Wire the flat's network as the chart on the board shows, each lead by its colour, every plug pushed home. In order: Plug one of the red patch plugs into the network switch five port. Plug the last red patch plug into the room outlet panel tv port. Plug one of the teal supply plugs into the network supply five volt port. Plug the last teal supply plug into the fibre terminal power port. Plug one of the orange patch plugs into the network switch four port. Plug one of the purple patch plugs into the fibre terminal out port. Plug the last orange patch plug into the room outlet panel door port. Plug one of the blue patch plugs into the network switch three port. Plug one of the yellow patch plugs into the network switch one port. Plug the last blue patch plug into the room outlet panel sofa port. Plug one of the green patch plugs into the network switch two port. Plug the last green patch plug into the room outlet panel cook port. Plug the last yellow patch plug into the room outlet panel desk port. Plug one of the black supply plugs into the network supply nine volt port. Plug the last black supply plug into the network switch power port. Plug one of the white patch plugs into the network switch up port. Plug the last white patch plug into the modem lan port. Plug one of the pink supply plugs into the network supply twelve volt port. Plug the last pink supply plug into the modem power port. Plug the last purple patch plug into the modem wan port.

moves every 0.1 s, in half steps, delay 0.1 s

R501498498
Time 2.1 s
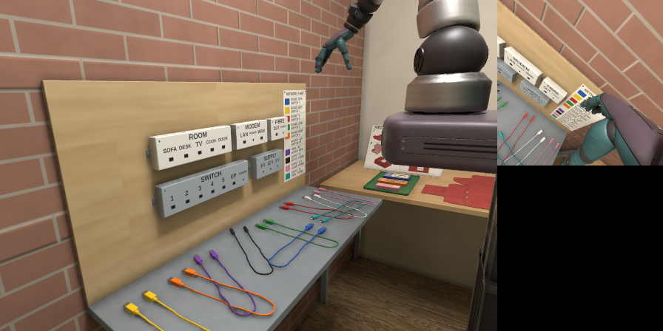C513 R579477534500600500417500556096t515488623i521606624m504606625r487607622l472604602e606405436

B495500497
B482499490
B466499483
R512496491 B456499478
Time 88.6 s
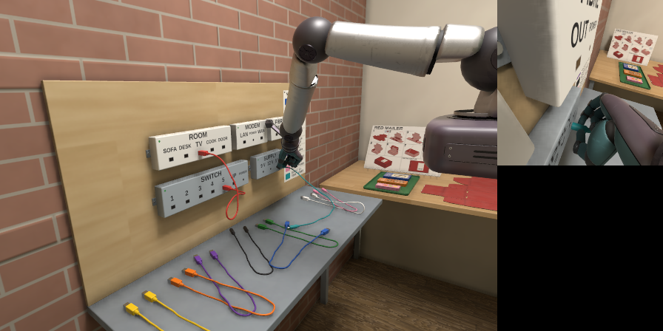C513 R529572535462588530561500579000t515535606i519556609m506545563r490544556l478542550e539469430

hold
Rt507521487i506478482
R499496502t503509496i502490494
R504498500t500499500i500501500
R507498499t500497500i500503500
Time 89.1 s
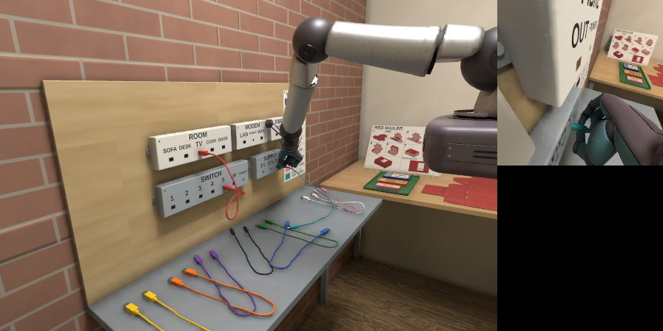C513 R529571535462587530561500579001t515535606i518556609m506545563r490544556l478542550e539469430

R508500497500500500500t500495501i500505500
R511502496t501491500i499510499m500499505r500499502l500499501
R512502493500502500500t502493500i499508499m500498507r500497504l501498505
R517500488t502499499i499504499m500498507r500498507l501499504
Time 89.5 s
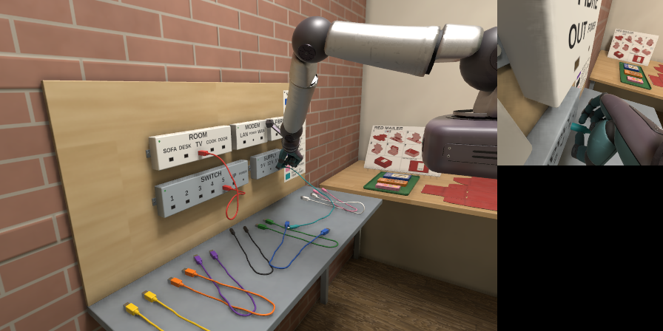C513 R530571535462587530561500579012t515527607i518564608m506544566r490543557l478541551e539469430

R522500482m500500506r500499503l501499506
R526500479i500499500r500500502
R526500479t501501500m500501503r500500502l500499504
R521500484l500500502
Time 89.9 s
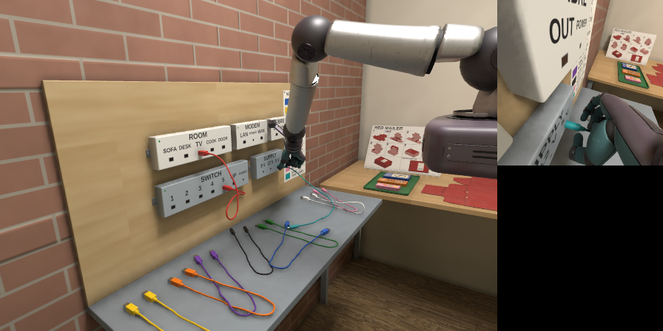C513 R533572532462587530562500579012t517528606i517566608m506543573r490541562l479539558e538468428

Rr500500502
Rr500500502
hold
R503500499
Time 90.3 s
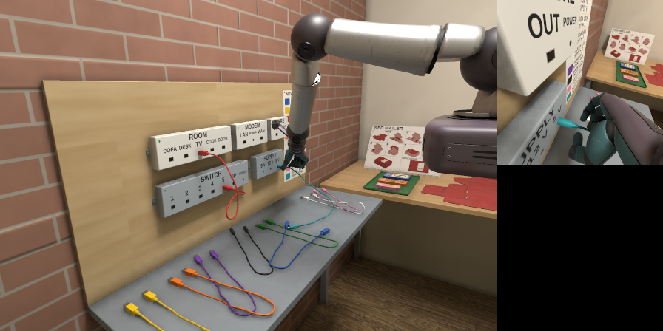C513 R535572531462587530562500579011t518528606i517566608m506544574r490541565l478539559e538468427

Rr500499501
R504498497t500497500i500503499
R512486490
R523472480499498502500i500503500
R533470456500492500500
R537480434498484499500
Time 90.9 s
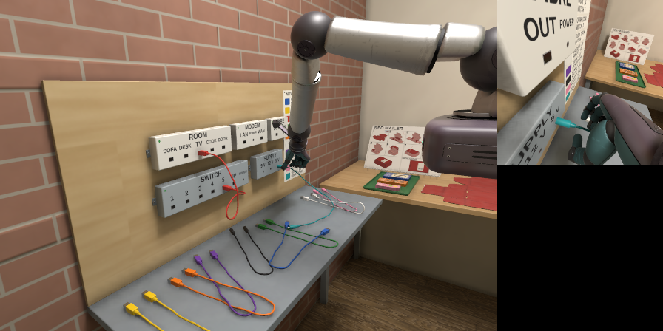C513 R536570529461587530561500579016t518526606i517569607m506544574r490540566l478539559e538464426

R530502421499470497500e484492452
R521524421500460496500e479516456
R510540425498452495500e476540464
R507548428499450493500e478548472
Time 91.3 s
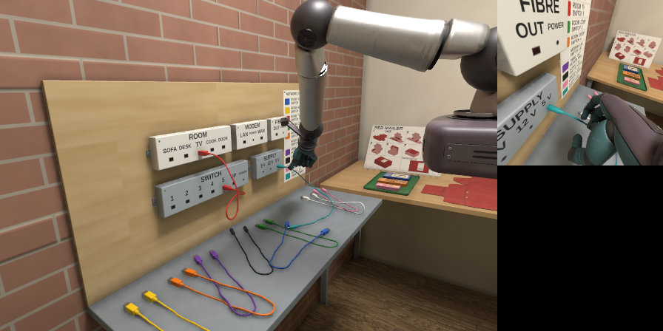C513 R540570517459588524548499587016t518525606i517569608m506544574r490540566l478539559e536465419

R506550429499448493500e479556474
R506552429499448493500e482562478
R506552429498448495500e485566481
R506552429498448495500e487566485
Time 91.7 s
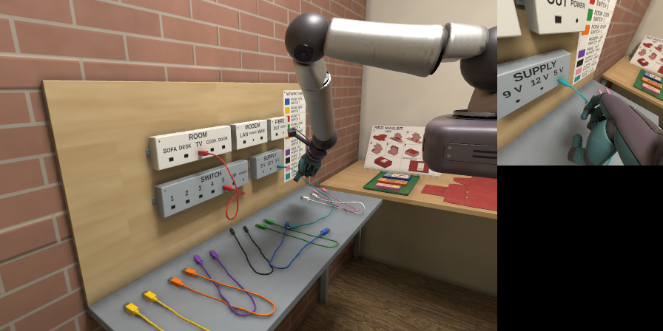C513 R540578506458590511523498597016t518525606i517569608m506544574r490540566l478539559e532474415

R505552431498448495500e489566486
R505552431498448495500e488568488
R502554432498448495500
R504554433498448495500
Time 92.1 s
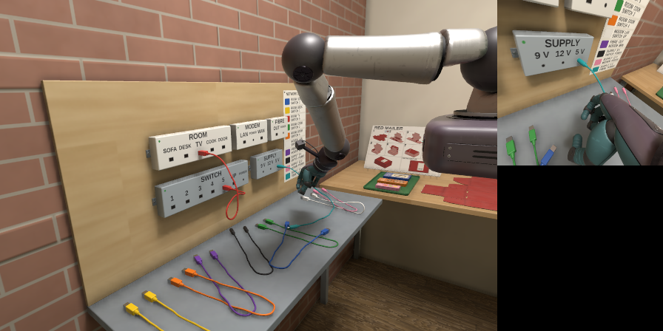C513 R541587495459591499495499600016t518525606i517569608m506544574r490540566l478539559e531484412

R504558437498454495500
R504560442500460496500e500566487
R502560454499474497500e502560487
R502556468e504556491
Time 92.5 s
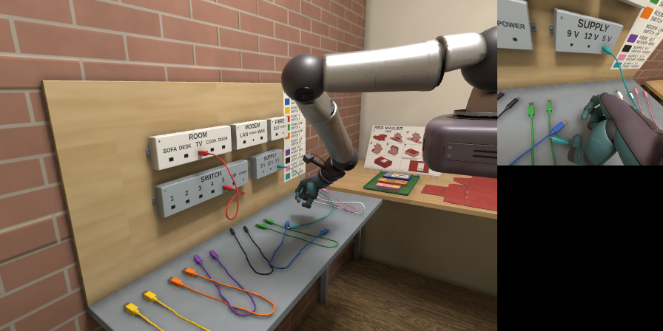C513 R541596485464593489471500596016t518525606i517569608m506544574r490540566l478539559e531495411

R503540481
R504522491500498500500
R504508497500498500500
hold
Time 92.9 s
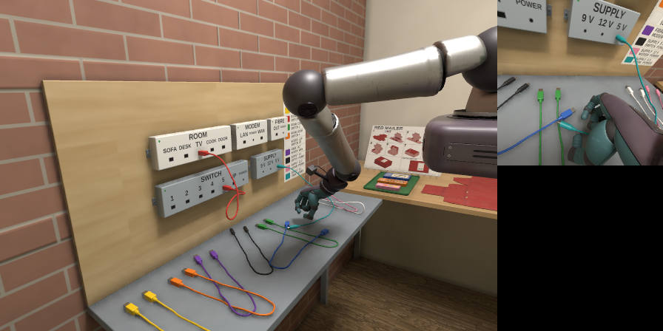C513 R541602481465593487467500594016t518525606i517569608m506544574r490540566l478539559e531499410

hold
hold
R487512503
R473528505
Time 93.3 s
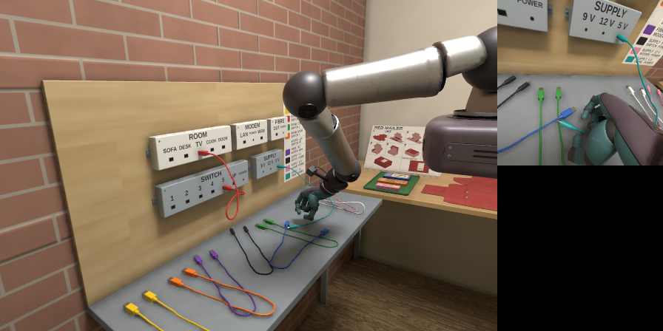C513 R541602482465593487466501594016t518525606i517569608m506544574r490540566l478539559e531499410

R464542505
R467548504502502501500
R477544502e505534494
R488538501
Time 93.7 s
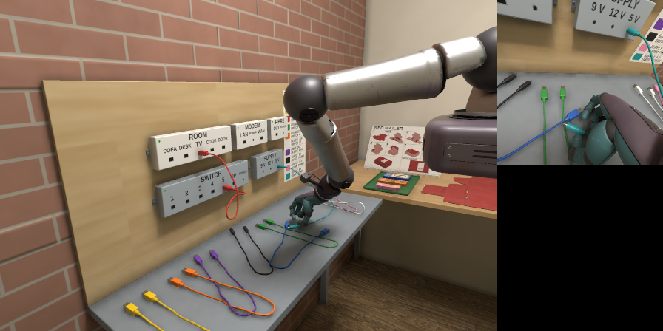C513 R536609482464593487467500594016t518525606i517569608m506544574r490540566l478539559e532503410

R496526500
hold
hold
hold
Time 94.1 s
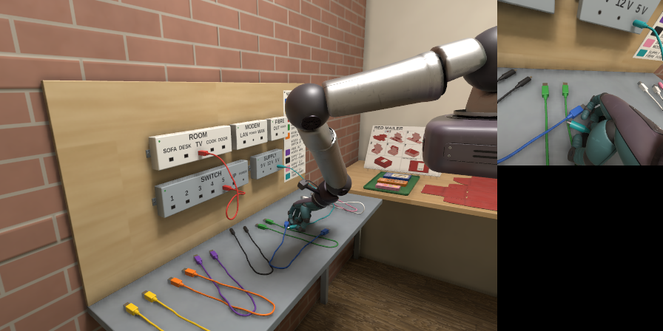C513 R535613482464593488467500594016t518525606i517569608m506544574r490540566l478539559e532506410

hold
hold
hold
hold
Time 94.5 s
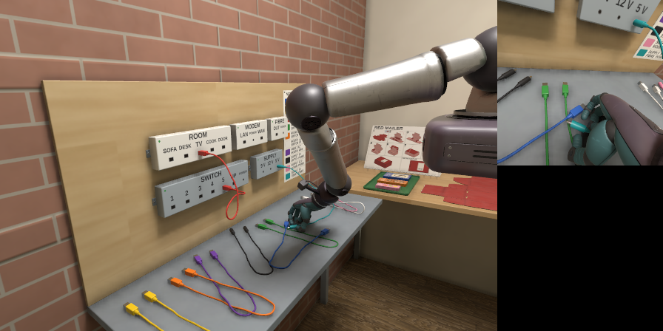C513 R535613482464593488467500594016t518525606i517569608m506544574r490540566l478539559e532506410

hold
hold
hold
hold
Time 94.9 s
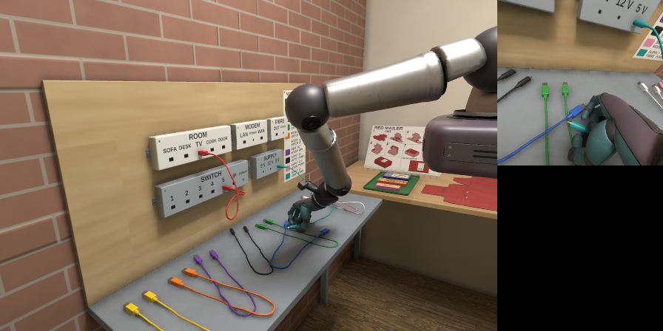C513 R535613482464593488467500594016t518525606i517569608m506544574r490540566l478539559e532506410

hold
Rt500505500i500495500
hold
Ri500495500
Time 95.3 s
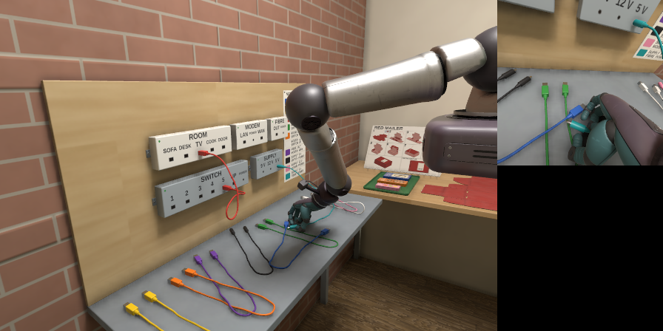C513 R535613482464593488467500594011t518529606i517566608m506544574r490540566l478539559e532506410

Ri501495500
Ri501495500
Rt500501500i501495500
Rt500503500i500495500
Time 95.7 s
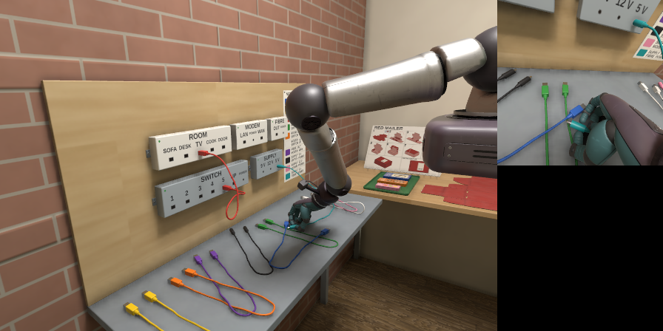C513 R535613482464593488467500594006t518531606i518560608m506544574r490540566l478539559e532506410

Rt500504500i500495500
Rt500504500i500495500
Rt500501500i500498499
Rt501506496i502493495m500500498r500500498l501500499
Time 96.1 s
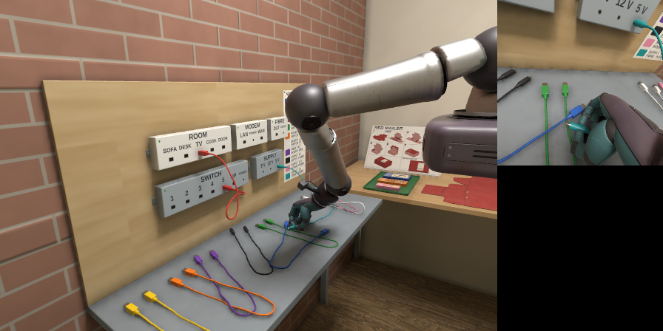C513 R535613482464593488467500594002t517534607i518557609m506544574r490540566l478539559e532506410

Rt502513492i503487491m500500497r500500497l501500497
Rt502516490i503484489m500500497r500500497
Rt501513493i503487492m500500497r500500497l501500497
Rt500508496i502491495m500500497r500500497
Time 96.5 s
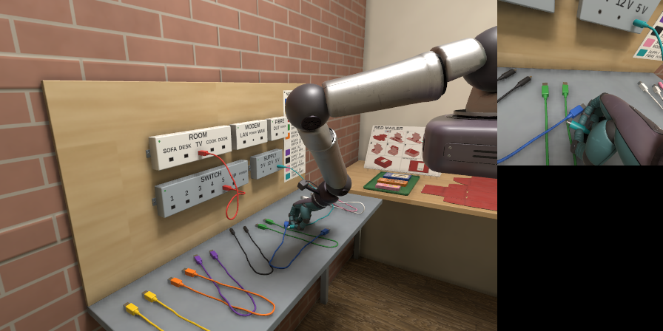C513 R535613482464593488467500594001t518534606i519556608m506544570r490540562l479540556e532506410

Rt500506497i502493496m500500497r500500497l500500498
Rm500500497r500500497l500500498
Rm500500497l500500498
Rm500500497r500501498l500501498
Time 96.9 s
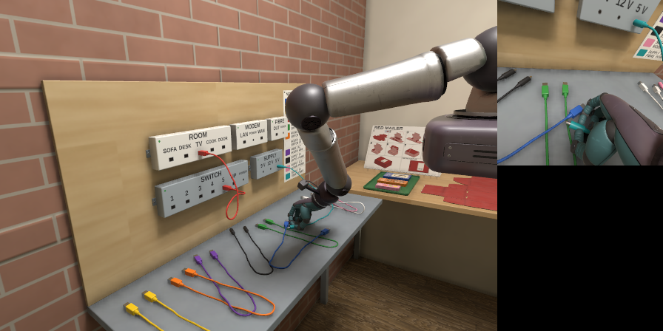C513 R535613482464593488467500594001t518534606i520556608m506544567r490540559l479540553e532506410

hold
R502490501t500509495i500490494m500501498r500501499l500501499
R504470502t500510494i501489492m500501498r500501499l500501499
R506444505500502500500t501512494i503487492
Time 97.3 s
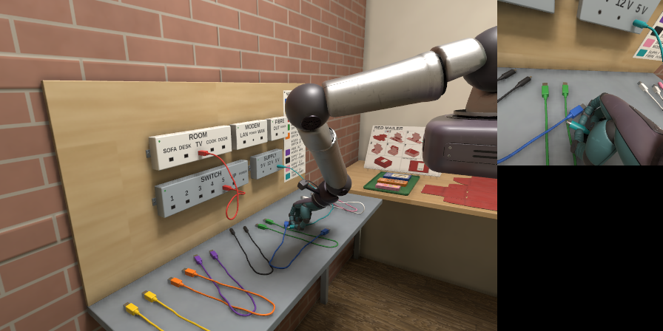C513 R535612482464593488467500594001t518534606i518556608m506545564r490541557l478541552e532505410

R512416517500508500500r500501499l500501499e488430501
R518394531500518500500r499501499e489410504
R529382550500530500500t501513493r499501499e494396513
R538380563500542500500r500501499e500388518
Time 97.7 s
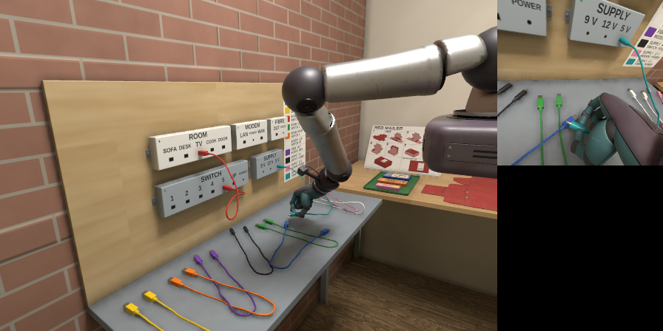C513 R537597486464593491474500597001t518534606i518556608m506545563r490542556l478542551e531493410

R545380576500548500500e507382526
R546382578500550500500e516380530
R547382581500550500500e524376532
R549382582500552500500e534372535
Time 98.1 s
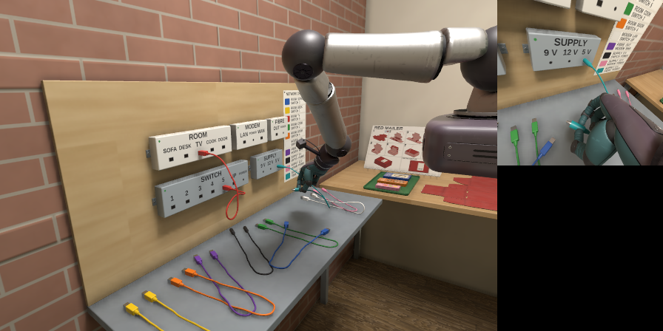C513 R543579499463593500500500600001t518534606i518556608m506545563r490543556l478542551e532474415

R547382581500552500500e545368535
R549382582500552500500e558364540
R547382581500552500500e574360545
R541384585500552500500e594358553
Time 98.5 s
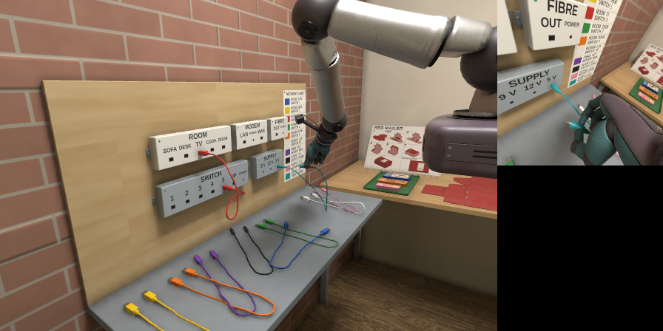C513 R550561512464593510528500596001t518534606i518556608m506545563r490543556l478542551e540453421

R527388589500550500500
R510396594500548500500
R486410598501542498500
R466428592501536498500
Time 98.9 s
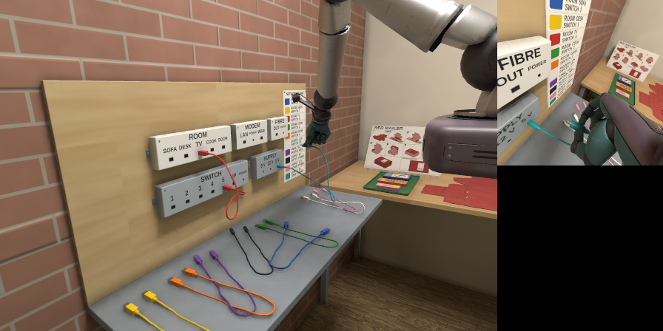C513 R553546526467593519552500586001t518534606i518556608m506545563r490543556l478542551e558434431

R450452578501524498500
R446472565500516500500
R449488549t501515492i504484490
R458494535t501513494i503486492
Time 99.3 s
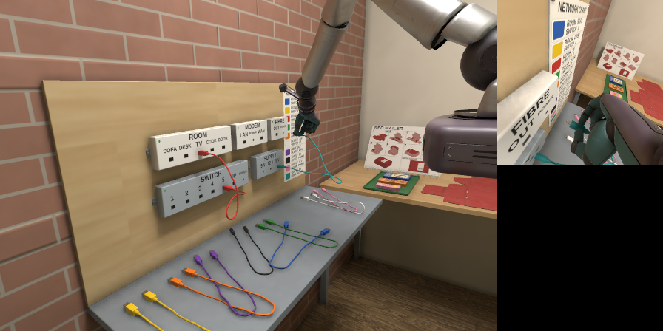C513 R545540538470593523561500579001t518534606i518556608m506545563r490543556l478542551e565434439

R474498521
hold
hold
hold
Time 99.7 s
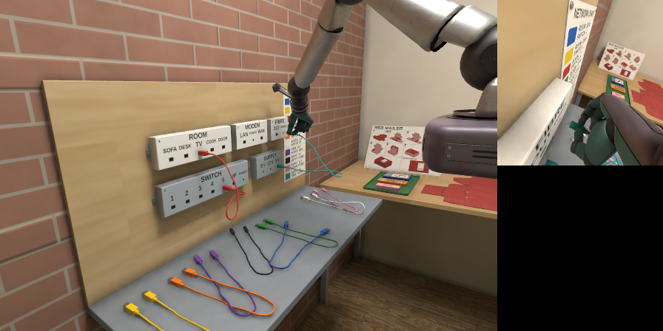C513 R541540541470593523561500579001t518534607i518556609m506545563r490543556l478542551e565436441

hold
hold
hold
hold
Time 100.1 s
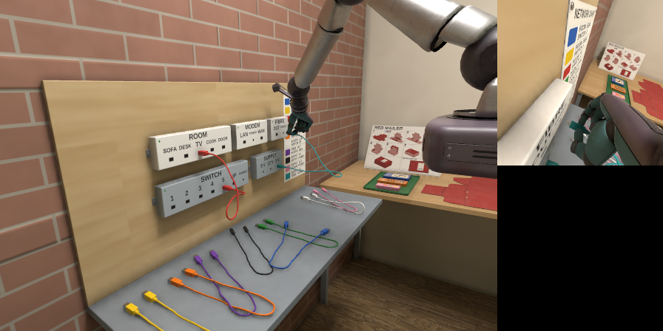C513 R541540541470593523561500579001t518534607i518556609m506545563r490543556l478542551e565436441

R496496500
R489494504e505502509
R486494506
R488496507
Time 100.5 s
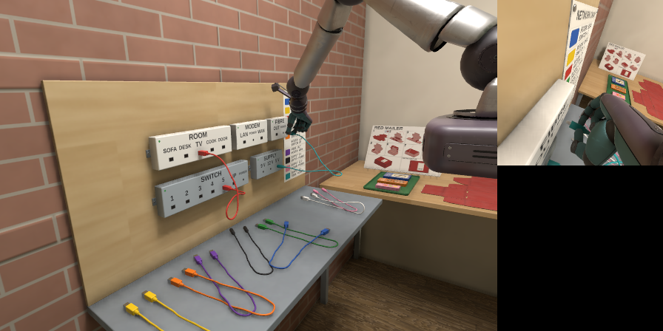C513 R540539541470593523561500579001t518534607i518556609m506545563r490543556l478542551e565436442

R490498506
hold
R499498502
R499498502
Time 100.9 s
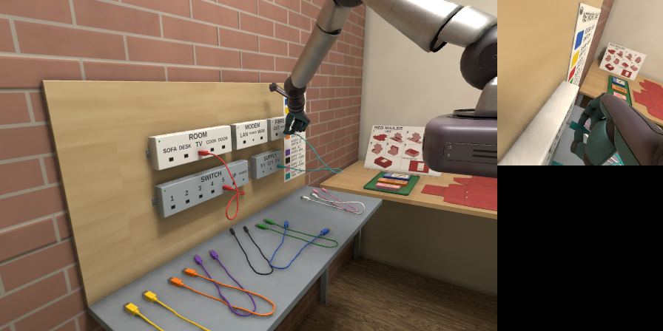C513 R539539542471593523561500579001t518534607i518556609m506545563r490543556l478542551e565437443

hold
Rt501514492i504485490
Rt501517490i504483487
Rt502520488i505481485
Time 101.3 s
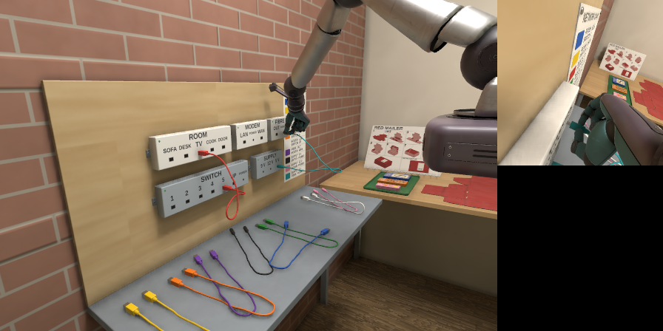C513 R539539542471593523561500579001t518534607i518556609m506545563r490543556l478542551e565437443

Rt502522486i505479483
Rt503524483i506477480
Rt503526481i506475478
R498496499
hold
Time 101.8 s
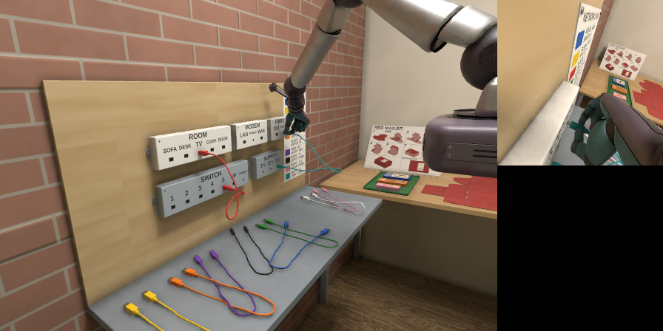C513 R539539542470593523561500579001t518535606i519556609m506545563r490543556l478542551e565437443

R497494501
R495490502
R494490504
R491490505
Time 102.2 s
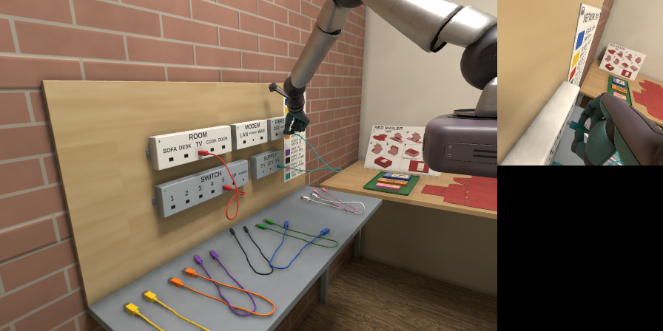C513 R538539542471593523561500579000t518535606i519556609m506545563r490543556l478542551e565437443

R488492505
R486494506
R486496506
R484496505
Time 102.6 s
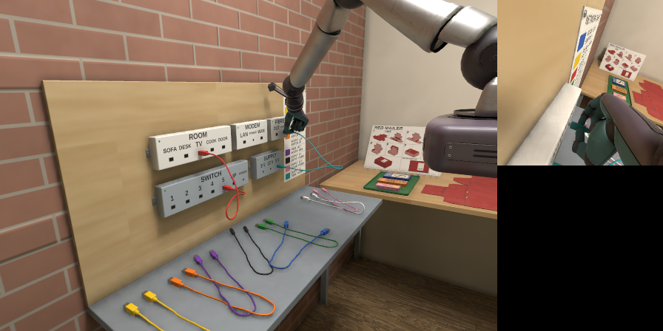C513 R538539543471593523561500579000t516535606i518556609m506545563r490543556l478542551e565438444

hold
hold
R490494502
hold
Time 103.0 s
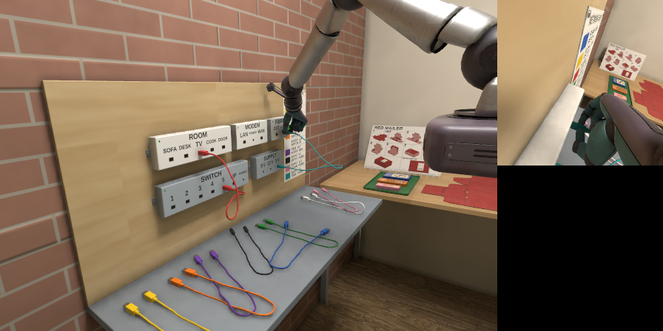C513 R537539544471593523562500579000t516536606i518556609m506545563r490543556l478542551e565438444

hold
hold
hold
Rt506525483i507474477e485506490
Re472512480
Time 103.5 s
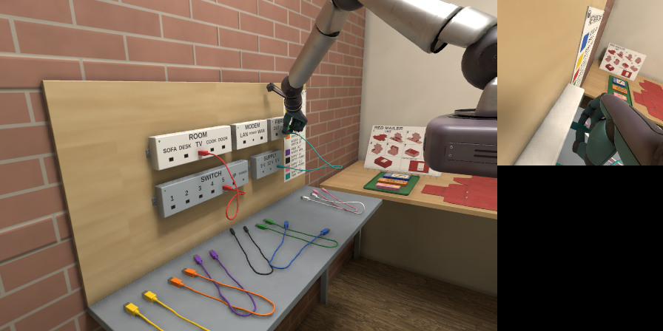C513 R537539544471593523562500579000t516536606i518556609m506545563r490543556l478542551e564438444

Re462516473
Re459520471
R492494503e459520471
Re460522472
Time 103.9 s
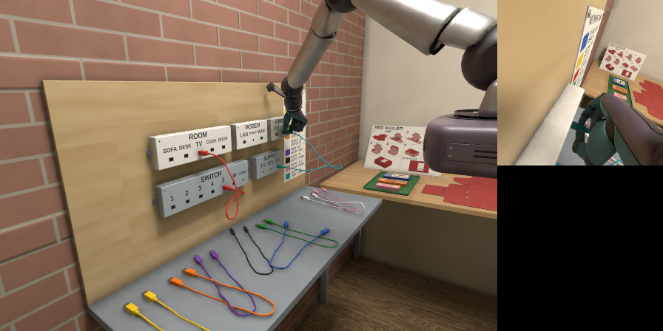C513 R537539544471593523562500579000t516536606i518556609m506545563r490543556l478542551e559441440

R495494502t503515492i504484489
R498496499500500500500t500502499i500498499e477514484
R501498498t500498500i500502500e487508489
Rt500496500i499504500e492506494
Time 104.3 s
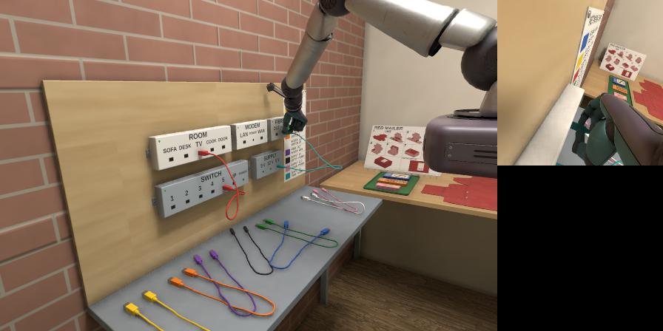C513 R536539544471593523562500579002t516535606i518557609m506545563r490543556l478542551e555443437

Rt501491500i499510499m500499502r500499502l500499501
R505500498t501491501i499512498m500499506r500499504l501498503
R510490494t501496500i499507499m500498507l501498506
R520474487i500501500m500499507r500499506l500500504
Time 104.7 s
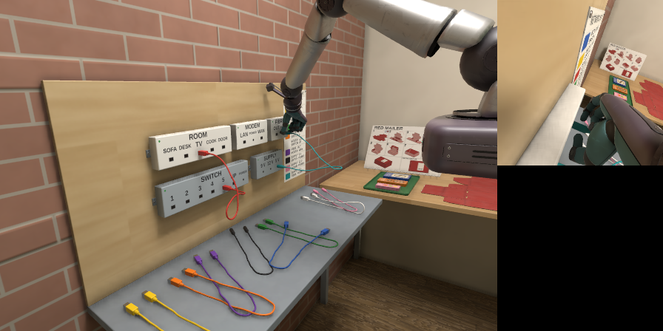C513 R537539543471593523562500579015t517525607i517569608m506543568r490541559l479540554e554443436

R535458475m500500505l500500502
R559446458500502500500r499500503l500500502
R582450438497506501500m500501502r500500502
R602466423494510504500r500500502l500500502
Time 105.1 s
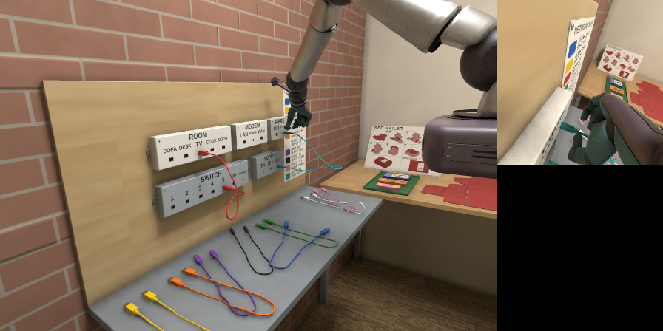C513 R544532538471593523562500578014t517526606i517567608m506543573r490541564l478540557e558435431

R615482412490516506500
R621494408487524509500r500500501
R622498406483530512500l501499501
R618500409478536514500
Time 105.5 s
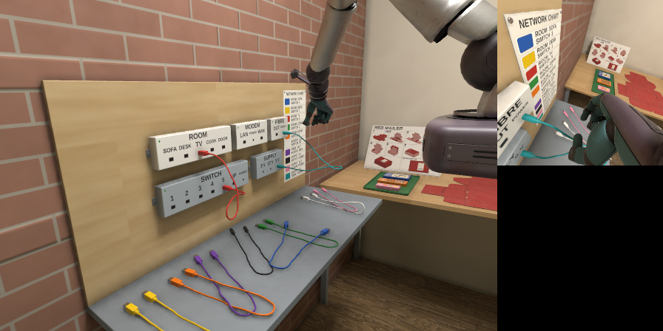C513 R561530525469593521570507571014t517526606i517567608m506544574r490541566l478540559e564424425

R616500410477540515500e571442486
R606504407474542516500e571446488
R591508400474544516500
R569514391474542516500
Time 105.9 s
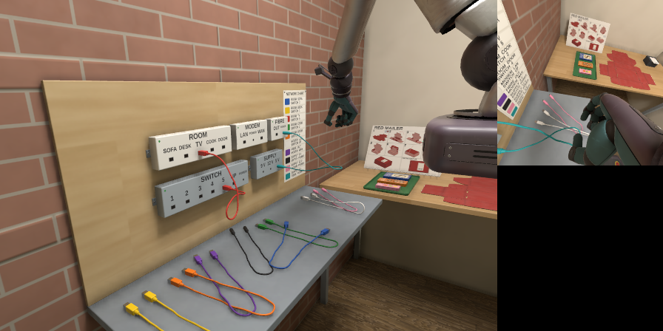C513 R578530510465592516583522552014t517526606i517567608m506544574r490541566l479539559e575415422

R539520383474542516500
R508526379474542516500
R479532380474542516500
R456536385474542516500
